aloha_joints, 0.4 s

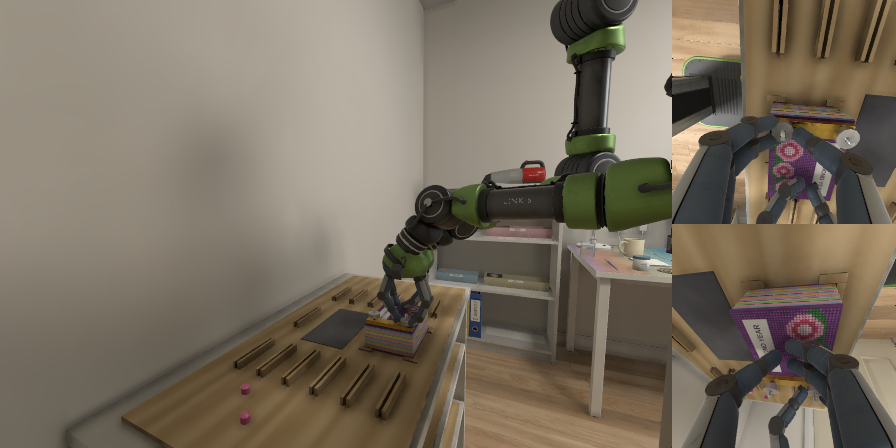R joints -35 -8 88 -27 -29 -119, 449 45 88, 19 39 -90, -98 4 -19, 4, tips 0 -11 145, 12 10 147, -12 10 146. L joints -18 -15 101 -15 -49 -156, 414 132 91, -1 0 -100, 100 0 -1, 16, tips 0 18 145, 12 -16 146, -12 -15 146. Torso joints 806. Base. Camera 241 731 357, 48 -87 -11, -88 -48 -3
[-0.322, -0.255, 1.759, -0.268, -0.862, -2.716, 0.13, 0.000, 0.018, 0.145, 0.012, -0.016, 0.146, -0.012, -0.015, 0.146, -0.610, -0.140, 1.538, -0.471, -0.499, -2.070, 0.03, 0.000, -0.011, 0.145, 0.012, 0.010, 0.147, -0.012, 0.010, 0.146, 0.806, 0.000, 0.000, 0.000]

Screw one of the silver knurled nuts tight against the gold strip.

[-0.456, -0.136, 1.653, -0.687, -1.399, -1.707, 0.15, 0.000, 0.019, 0.144, 0.012, -0.016, 0.146, -0.012, -0.016, 0.146, -0.609, -0.138, 1.516, -0.480, -0.488, -2.058, 0.10, 0.000, -0.011, 0.146, 0.012, 0.028, 0.152, -0.012, 0.010, 0.147, 0.806, 0.000, 0.000, 0.000]
